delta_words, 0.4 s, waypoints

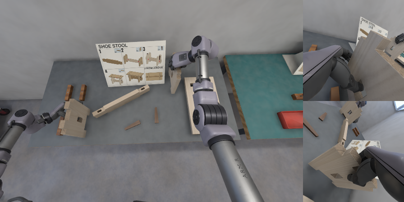R 147 630 461, -3 94 34, -100 0 -9, 18, tips 15 28 124, 22 61 126, 5 62 125, -12 61 122, -31 61 109. L -444 727 218, 84 55 -1, 0 -1 -100, 81, tips 14 0 124, 25 -96 125, 5 -96 126, -15 -90 122, -37 -89 109. Base. Camera 831, 0 93 36, 100 0 0

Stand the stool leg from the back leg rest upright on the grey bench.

R up 2 away 1 close 15t502532487i499481493m500492497r500495498l497499500 L left 10 up 2 open 15t501511499i500491499m500490500r499486500l498489495 B500500500
